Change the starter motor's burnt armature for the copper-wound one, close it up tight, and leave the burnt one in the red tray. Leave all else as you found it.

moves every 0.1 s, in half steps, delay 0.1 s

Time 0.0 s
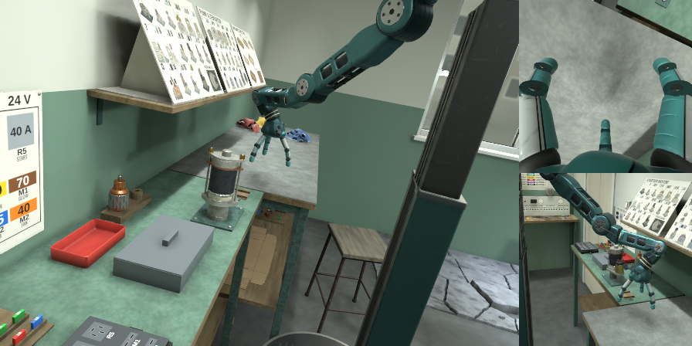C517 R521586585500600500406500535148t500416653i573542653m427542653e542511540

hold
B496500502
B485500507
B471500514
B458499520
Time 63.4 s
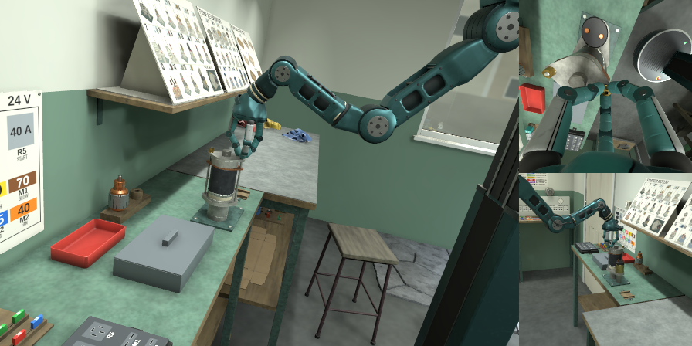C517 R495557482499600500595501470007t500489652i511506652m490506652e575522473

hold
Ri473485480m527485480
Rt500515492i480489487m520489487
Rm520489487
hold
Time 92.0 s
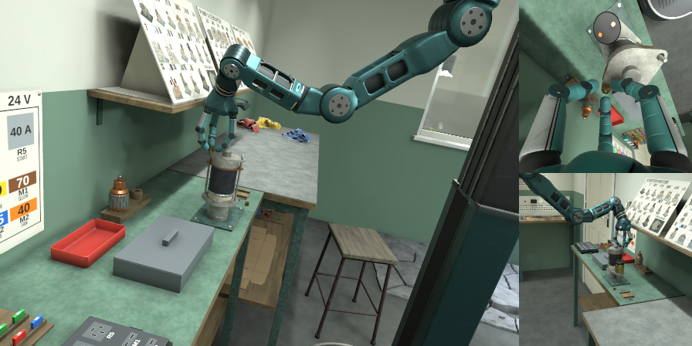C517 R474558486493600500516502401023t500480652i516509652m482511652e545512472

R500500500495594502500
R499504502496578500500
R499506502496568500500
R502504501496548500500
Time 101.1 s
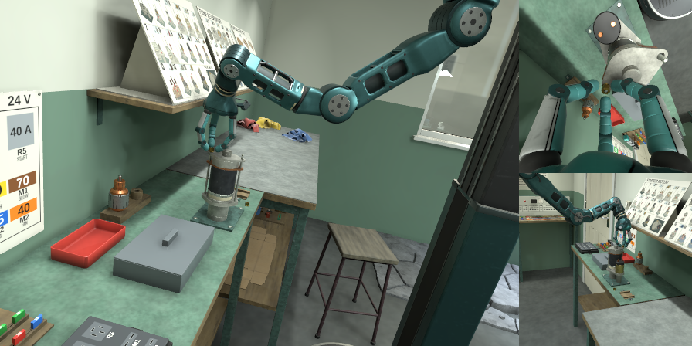C517 R474558486493600500506501400023t500480653i517510652m482510653e542508472

R500500500494594499500
R500504500496578500500
R499506502496570500500
R501504503497548501500
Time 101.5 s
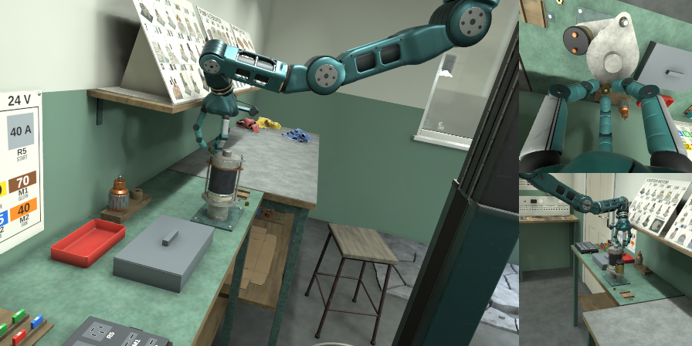C517 R473558485493600501443497418023t500480653i517510652m482510653e532491473

R502500501498520499500
R503502499
hold
Rt500502500i499499500m502499500
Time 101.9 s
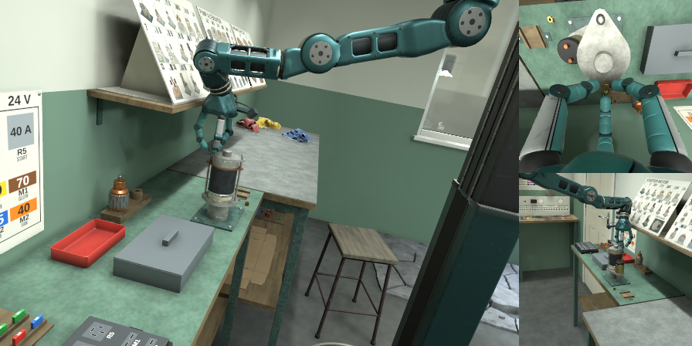C517 R474558486493600501431496428023t500480653i517510652m482510653e530487474

Rt500505500i496498500m505497500
Rt500505500
Rt500505500i496498500m505497500
Rt500505500i496498500m505497500
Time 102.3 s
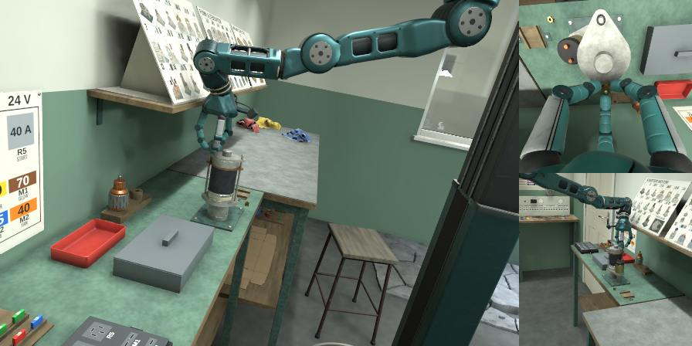C517 R474559486493600501431496427015t500485653i514508652m486508653e530487474

Rt500505500i496497500m505497500
Rt500501500i499499500m502499499
Rt500507496i490494494m511494493
Rt500516491i480488486m522488485
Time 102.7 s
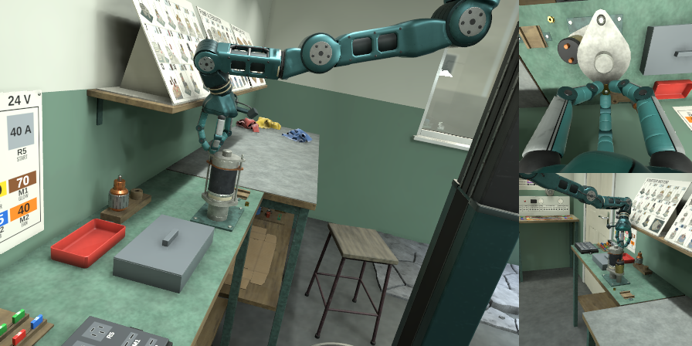C517 R474558486493600501431496427011t500487653i513507653m488507654e530487474

Rt500523485i472484477m529483476
R500500500500498500500i473484479m528484478
R500498500502476501500t500521487
R500498500504448502500i474485480
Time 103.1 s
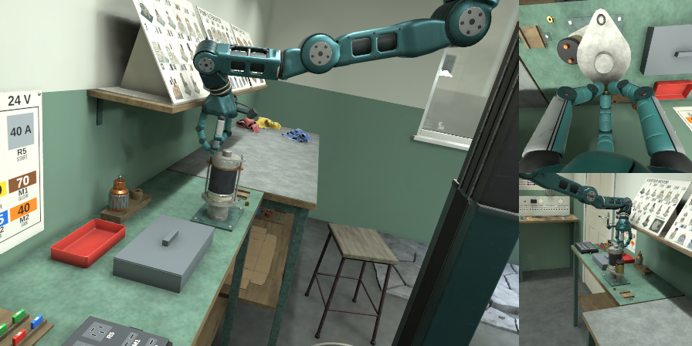C517 R474559486494600501432496427007t500489651i511506651m490506652e530487474

R500498500504424500500
R500498500507406499500
R501498498509392499500
R501498498508388501500
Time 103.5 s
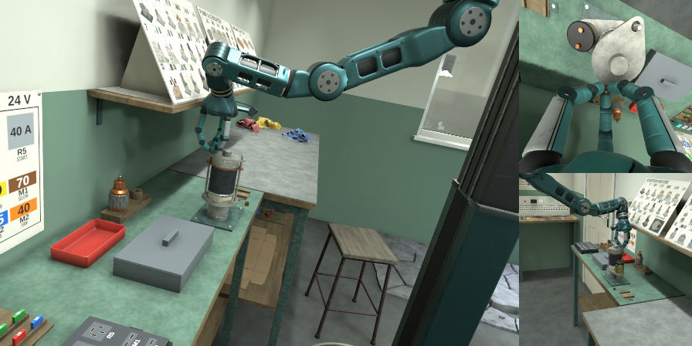C517 R473559486494600501487500401007t500489651i511506651m490506652e542508472

R503500499507388499500
R502500501507388499500
R502500501507386499500
R502500501506386501500
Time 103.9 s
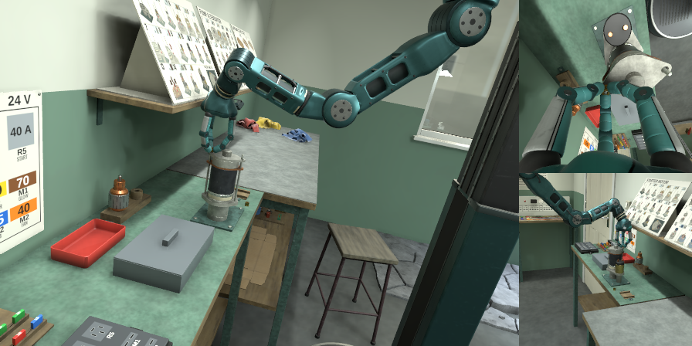C517 R473559486494600501564504424007t500489652i511506651m490506652e553520475

R502500501506408502500
R502498501503452503500
hold
hold
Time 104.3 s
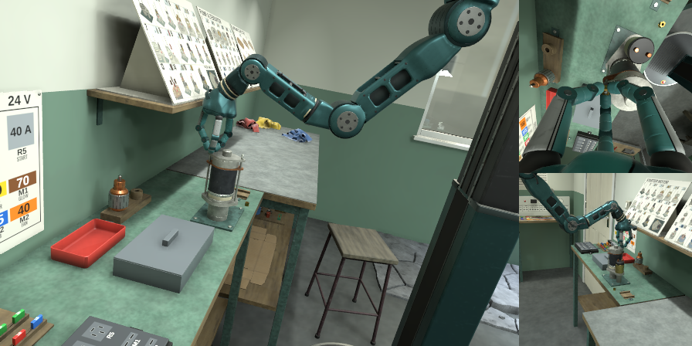C517 R473559485493600502594507466007t500489652i511506651m490506652e557523477

R502498501498506499500t500517489i479488485m522487484
R502498501498512499500t500507496i491495495m509495495
R502496501498510499500t500499500i501500500m499500500
R502494501500512500500t500499500
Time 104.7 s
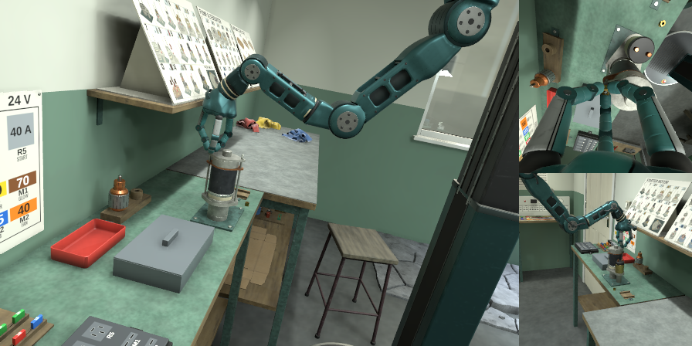C517 R473559485493600501592507462008t500488652i511506651m489506652e556523477

R502492501498532499500t500499500i501501500m499501500
R502494501496556500500t500498499i502501499m499500499
R500496500495582502500t500495499i505503500m496502499
R501500498494602499500t500493500m495503499
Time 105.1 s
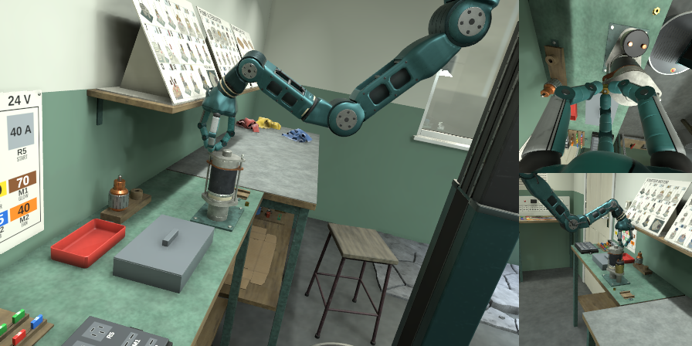C517 R474557486493600501581506442012t500486652i512507651m487508653e555521476

R498500499494612499500t500495501i504502501m495503500
R498500499493614501500i502501501m498501501
R498500499493612501500
R498498499493610501500
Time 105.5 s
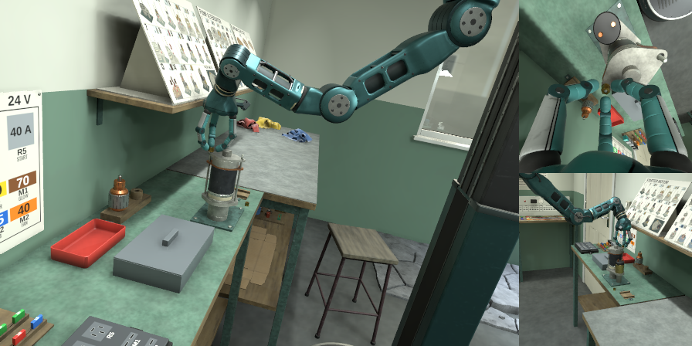C517 R474558486493600500506501400024t500479652i517510652m482510652e542508472

R499500502496594500500
R499504502496580500500
R500506500496570500500
R502504501496548500500
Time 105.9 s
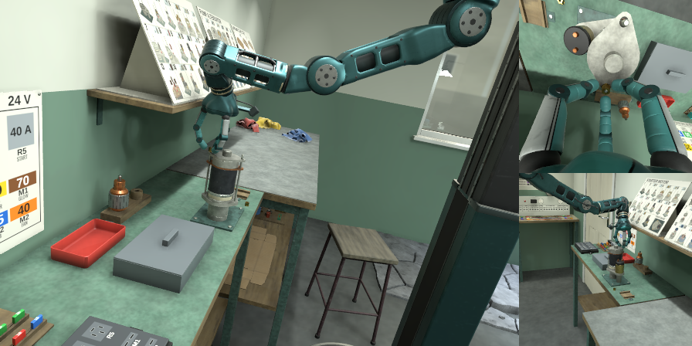C517 R473558485493600501443497418024t500479653i517510652m483510653e532492473

hold
hold
hold
R500500500t500505500i497498500m504497500
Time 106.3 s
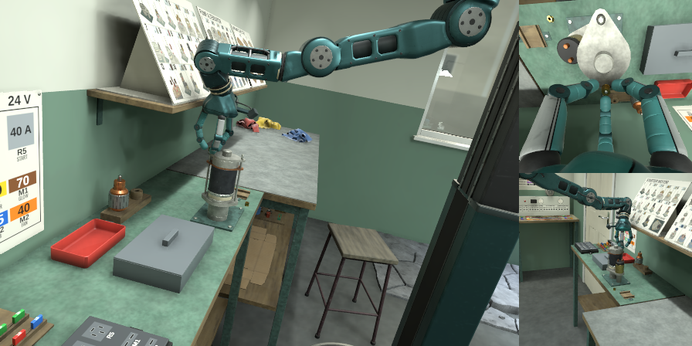C517 R474559486493600501431496427023t500480652i517510652m483510653e531489474

Ri496498500m505497500
Rt500505500m505497500
Rt500505500i496498500m505497499
Rt500505500i496498500m505497499
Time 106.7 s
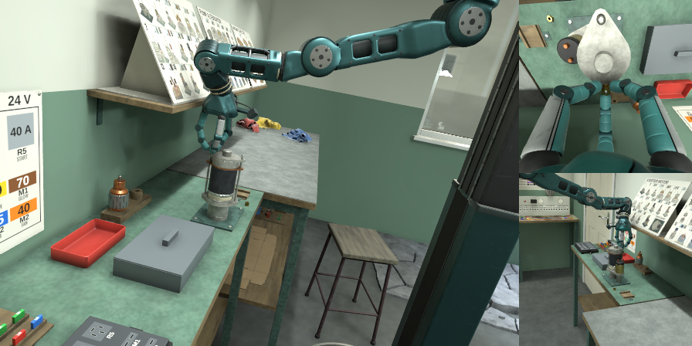C517 R474559486493600501432496427014t500485652i514508652m487507653e531489474

Rt500505500i496498500m503498500
Rt500506496i492495495m509495495
Rt500514491i481489487m520489486
Rt500518489i477487483m524486482
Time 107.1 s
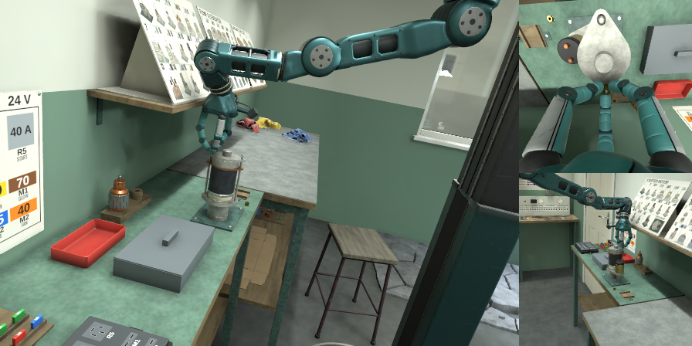C517 R474559486493600501432496427008t500488652i511507652m489506652e531489474

Rt500515492i481489487m520488486
R500498500502488501500
R500498500503460499500
R500498500504434500500
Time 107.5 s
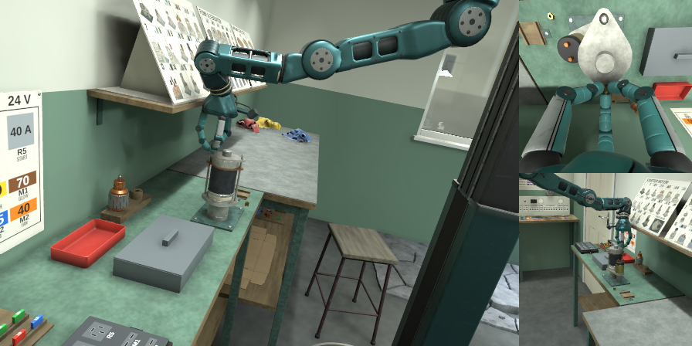C517 R473559486493600501437496423007t500488652i511506651m490506652e531490474

R500498500506412501500
R500500500507396499500t500516491i480489486m521488485
R500500500509388499500t500518489i478487484m523486483
R503500499509388499500t500520488i475486482m526485480
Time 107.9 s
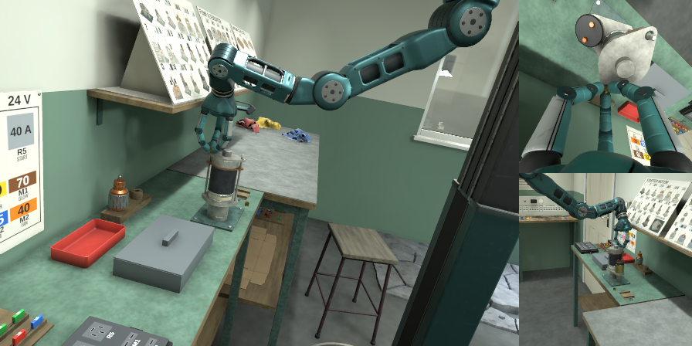C517 R473559486494600500500500400007t500488652i511506651m490506652e541507472

R502500501507388499500t500521487i474485481m527484479
R502500501507388499500
R502500501508386501500
R502500501506394501500
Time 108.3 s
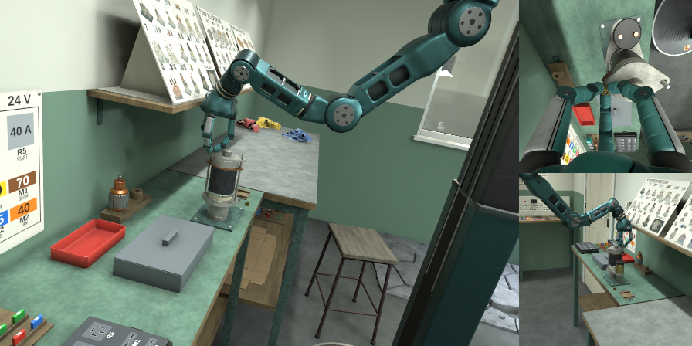C517 R473559485494600501580506441007t500489652i511506651m490506652e554521475

R501498503504434502500
R501498503502476501500
R501498503500496500500
hold
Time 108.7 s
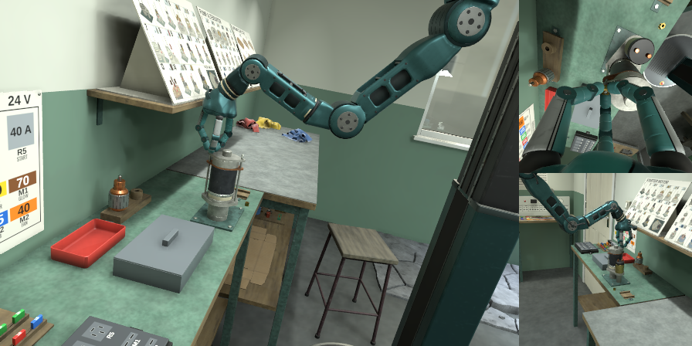C517 R473559485493600502594507467007t500489652i511506651m490506652e557523477

Rt500516491i480489487m521488486
R501498503498506499500t500506497i493496496m508496496
R502498501498512499500t500499500i501500500m499500500
R502496501500512500500t500499500
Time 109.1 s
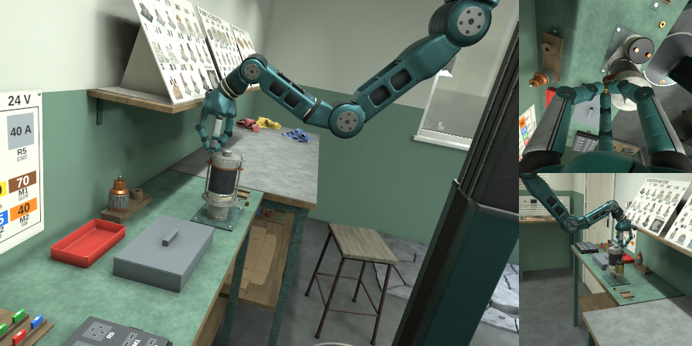C517 R473558485493600501593507463009t500487652i511507652m489506652e556523477

R502496501500512500500t500498500i501501500m499501500
R502494501497530501500t500498499i502501499m499501499
R500496500496556500500t500495500i505503500m496502499
R500498500494584499500t500495500m495503499
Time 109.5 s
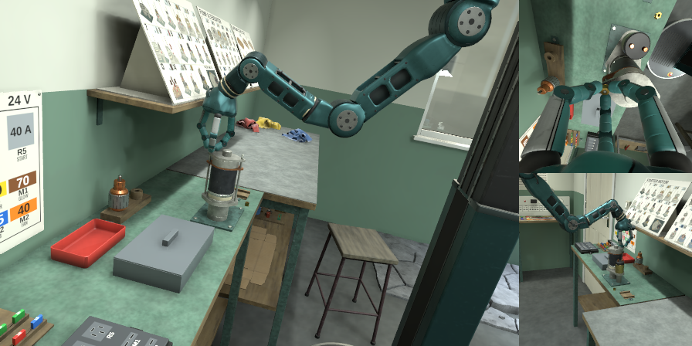C517 R474558486493600501585506448013t500485652i513507651m487508652e556522476

R499498497493602501500
R498500499493610501500i502501501m498501501
R498500499494612499500
R500500500494614499500
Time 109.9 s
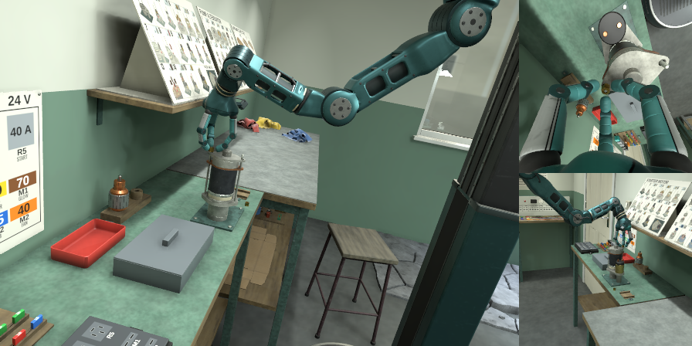C517 R474558486493600500527502404022t500480652i516509652m482510652e548515473

R500500500493610501500
R500500500495596502500
R497504501496580500500t500499500
R499506502496570500500
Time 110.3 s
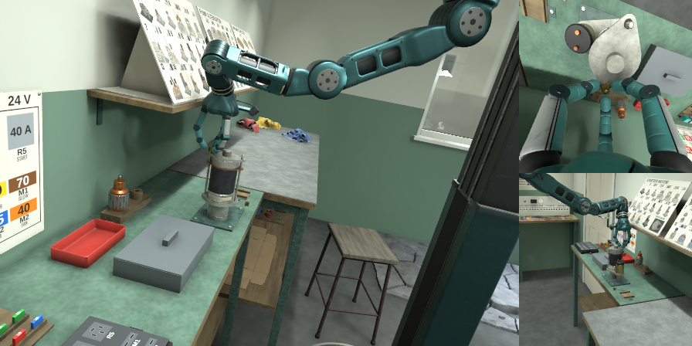C517 R474558485493600501454498411023t500480652i517510652m483510653e537501472

R502502501496546500500
R502500501498518499500
hold
hold
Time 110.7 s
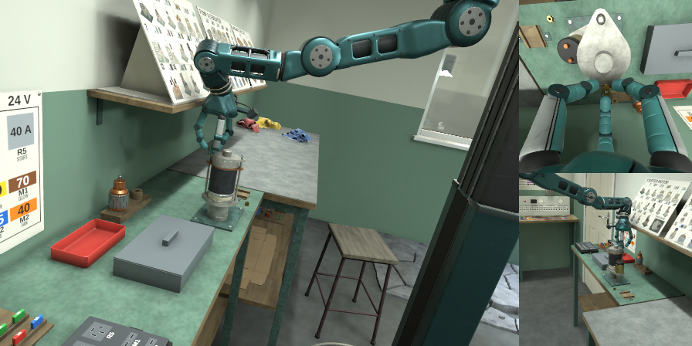C517 R473558486493600501431496428024t500480652i517510652m483510653e531488474

Rt500501500i498499500m502499500
Rt500504500i496498500m505497500
hold
Rt500504500i496498500m505497499
Rt500504500i496498500m505497499
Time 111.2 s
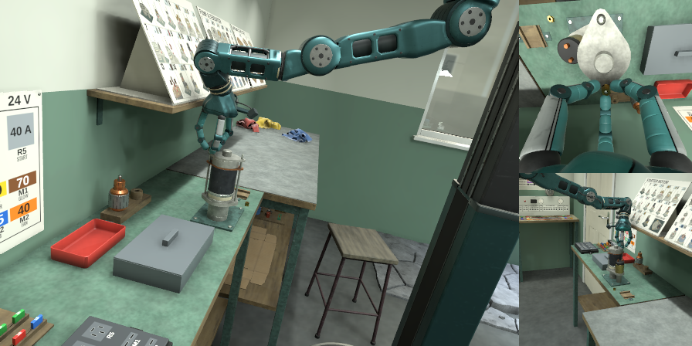C517 R474559486493600501431496427016t500483652i514508652m487508653e530488474

Rt500504500i496498500m505497500
Rt500504501i500500499m500500499
Rt500504500i500500499m500500499
Rt500506497i489494494m511494494
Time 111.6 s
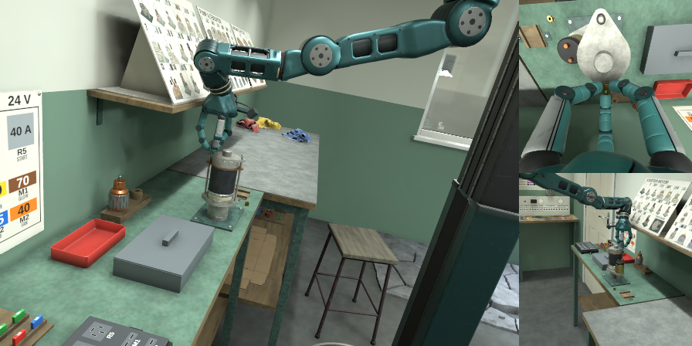C517 R474558486493600501431496427011t500486653i513507653m488507653e530488474

Rt500514491i478487487m522487486
R500500500500496500500t500514491i477487486m523487486
R500500500502472501500i479488487
R500500500504444500500m521488486
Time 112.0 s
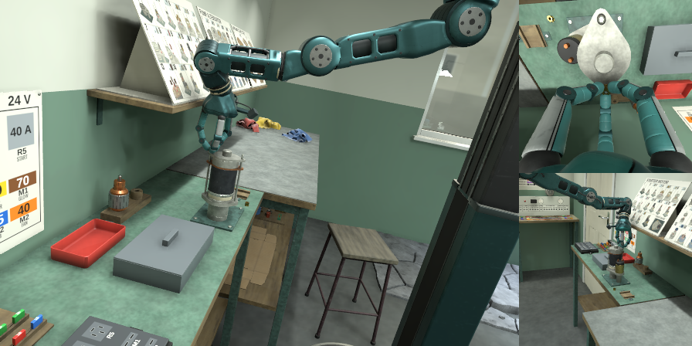C517 R473559486493600501434496425007t500488651i511506652m490506652e532492474

R501500498504418500500t500515491i478488485m522488485
R501500498507400499500t500514492i479489487m521489486
R500500500509390499500t500516491i477487485m523487484
R502500501509388499500t500518489i475486482m526486481
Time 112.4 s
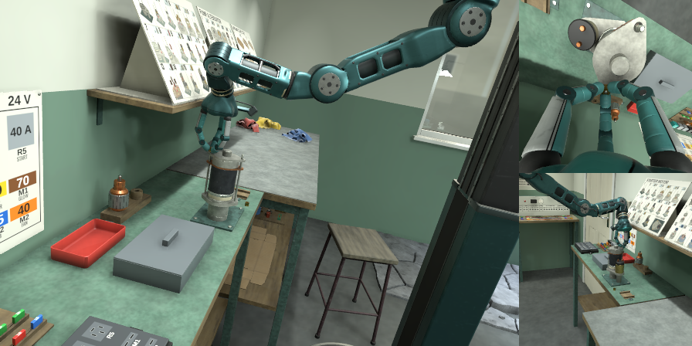C517 R473559486493600500491500400007t500488651i511506652m490506652e543509472

R503500499509388499500t500520487i472484479m528484478
R502500501509388499500
R502500501506386501500i473485480
R502500501506388501500i473485480
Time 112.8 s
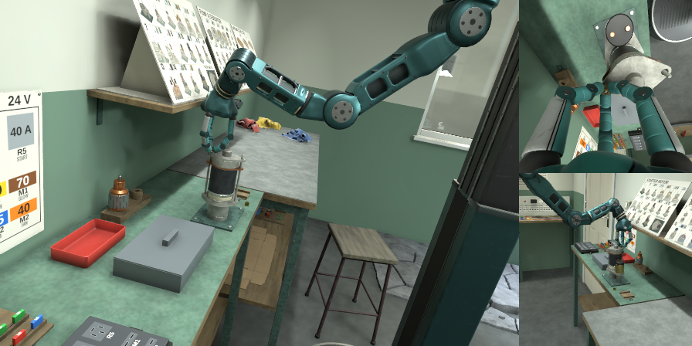C517 R473559485494600501560505420007t500489651i510506652m490506652e551518473

R502500501506416501500
R501500503502462501500
R501500503
R501500503499500502500
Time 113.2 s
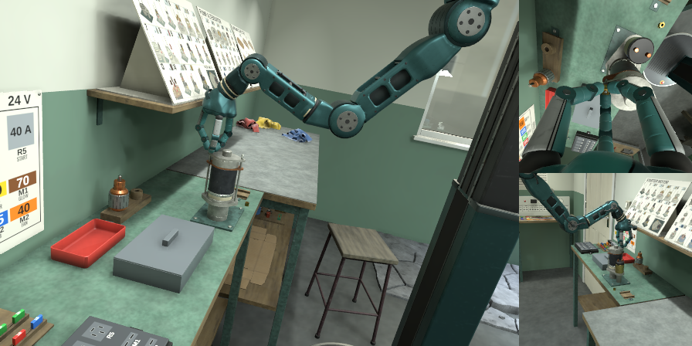C517 R473559485494600501594507467007t500489651i510506652m490506652e557523477

hold
Rt500519488i474486481m526485480
R501500503498504499500t500510495i487493492m514492492
R502498501498510499500t500499500i500500501m501500500
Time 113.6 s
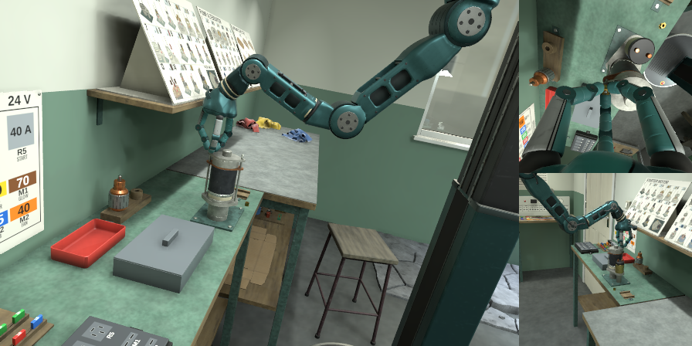C517 R473559485493600501594507467007t500489651i510506652m490506652e557523477

R502498501500512500500i501500500m499500500
R502496501500508500500t500499500i501501500m499501500
R502496501498522499500t500499499i502501499m499501499
R499496502496546500500t500497499i503502499m498501499
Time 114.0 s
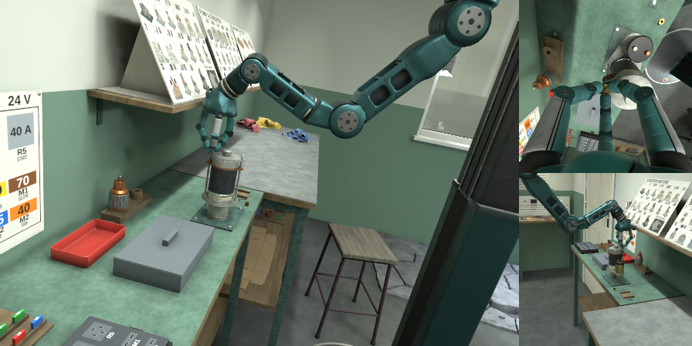C517 R474558485493600501592507461011t500486652i512507652m488507653e557523477

R500496500496574500500t500494500i505503500m495503499
R499498497494596499500t500494501m495503500
R499500497493608501500t500497501
R498500499493612501500
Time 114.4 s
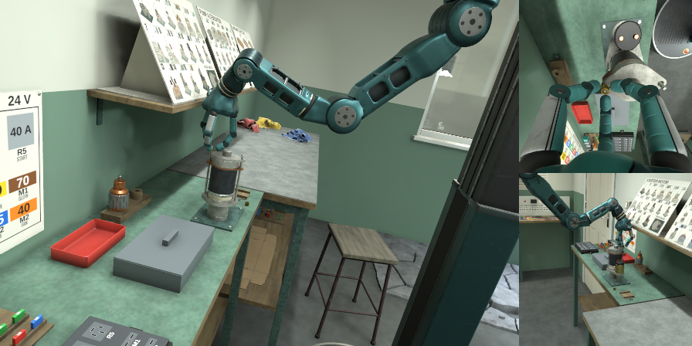C517 R474558486493600500553504415022t500480652i516510652m483510652e549516473

R500500500493612501500m500500501
R498500499493612501500i502501501
R498500499494602499500m501500500
R499502502494586499500
